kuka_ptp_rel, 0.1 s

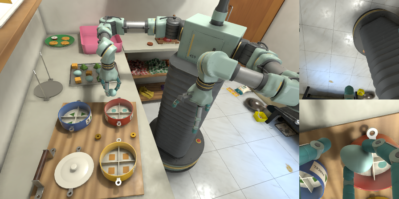R joints 81 61 -83 109 -130 110 103, 453 -336 121, -1 0 -100, 1 100 0, 49, tips 0 -38 146, 26 14 148, -27 14 148. L joints 101 32 -88 112 -116 114 -47, 439 114 238, 0 0 -100, 0 -100 0, 142, tips 0 82 147, 71 -41 147, -71 -41 147. Torso joints 366. Base. Camera 940 176 732, -64 -34 -69, -55 83 10

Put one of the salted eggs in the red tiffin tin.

R: PTP_REL {A1 -0.07, A2 -1.59, A3 0.06, A4 -1.49, A5 -0.28, A6 0.21, A7 1.00}
R: GRIP(34.4)
